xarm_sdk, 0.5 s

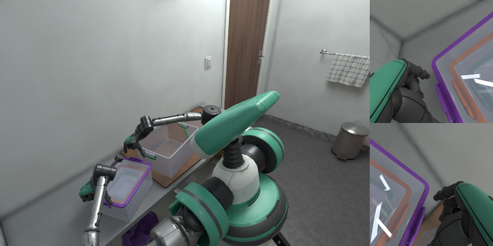R 592 102 174, 1 -3 -100, 91 41 0, 68, tips 15 -10 123, 15 103 124, 6 44 74, -10 40 66, -21 40 59. L 472 362 167, -2 2 -100, -91 -41 1, 67, tips 15 10 124, 15 -101 125, 7 -43 74, -10 -40 66, -21 -39 59. Base. Camera -194 471 866, 61 -58 -54, -72 -70 -6
right.set_servo_cartesian([591.7, 101.7, 174.3, -179.8, 1.7, 114.5])
right.set_gripper_position(605)
right.move_thumb(15.2, -9.9, 123.4)
right.move_index(15.1, 103.2, 124.3)
right.move_middle(6.1, 43.7, 74.3)
right.move_ring(-10.3, 40.1, 65.6)
right.move_little(-21.2, 39.6, 59.2)
left.set_servo_cartesian([472.0, 361.7, 166.9, 179.5, 1.4, -65.5])
left.set_gripper_position(593)
left.move_thumb(14.8, 10.1, 123.6)
left.move_index(14.9, -100.6, 125.3)
left.move_middle(6.6, -43.2, 74.4)
left.move_ring(-9.8, -40.4, 66.1)
left.move_little(-21.5, -39.3, 59.3)
base.move(0.0, 0.0, 0.0)

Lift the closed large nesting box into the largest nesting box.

right.set_servo_cartesian([589.2, 106.0, 142.1, -179.7, 2.2, 114.3])
right.set_gripper_position(604)
right.move_thumb(15.3, -9.4, 124.0)
right.move_index(15.1, 103.3, 124.2)
right.move_middle(6.1, 43.7, 74.4)
right.move_ring(-9.9, 40.3, 65.4)
right.move_little(-20.8, 39.5, 59.2)
left.set_servo_cartesian([473.8, 357.8, 139.1, 179.4, 1.5, -65.4])
left.set_gripper_position(591)
left.move_thumb(14.9, 9.5, 124.1)
left.move_index(14.9, -103.1, 124.4)
left.move_middle(6.6, -43.2, 74.5)
left.move_ring(-9.8, -40.4, 65.9)
left.move_little(-20.9, -39.6, 58.5)
base.move(0.1, -0.2, 0.0)
